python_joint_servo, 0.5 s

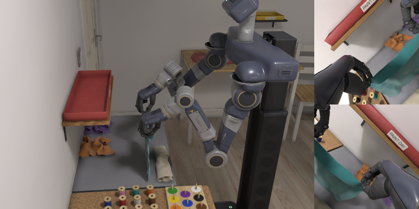R joints 29 46 -65 123 19 -100 42, 445 -63 232, 13 3 -99, 97 21 13, 0, tips 16 42 123, 23 55 125, 7 53 124, -10 43 56, -22 42 51. L joints -13 21 7 129 2 -104 -5, 441 142 232, 14 -3 -99, -97 20 -14, 0, tips 16 -44 121, 23 -57 125, 5 -54 123, -10 -43 56, -22 -42 51. Torso joints 580. Base. Camera 508 1289 942, -8 -89 -44, -100 9 0
right.servo_j([0.504, 0.797, -1.139, 2.145, 0.328, -1.741, 0.740])
right.gripper.move(0.000)
right.move_thumb(0.016, 0.042, 0.123)
right.move_index(0.023, 0.055, 0.125)
right.move_middle(0.007, 0.053, 0.124)
right.move_ring(-0.010, 0.043, 0.056)
right.move_little(-0.022, 0.042, 0.051)
left.servo_j([-0.223, 0.367, 0.127, 2.244, 0.041, -1.821, -0.092])
left.gripper.move(0.000)
left.move_thumb(0.016, -0.044, 0.121)
left.move_index(0.023, -0.057, 0.125)
left.move_middle(0.005, -0.054, 0.123)
left.move_ring(-0.010, -0.043, 0.056)
left.move_little(-0.022, -0.042, 0.051)
torso.move(0.580)
base.move(0.000, 0.000, 0.000)

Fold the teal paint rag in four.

right.move_thumb(0.017, 0.057, 0.116)
right.move_index(0.021, 0.045, 0.122)
right.move_middle(0.006, 0.045, 0.120)
right.move_ring(-0.010, 0.044, 0.055)
right.move_little(-0.021, 0.041, 0.051)
left.servo_j([-0.224, 0.369, 0.126, 2.243, 0.040, -1.821, -0.091])
left.move_thumb(0.017, -0.055, 0.116)
left.move_index(0.021, -0.047, 0.121)
left.move_middle(0.006, -0.050, 0.121)
left.move_ring(-0.011, -0.043, 0.056)
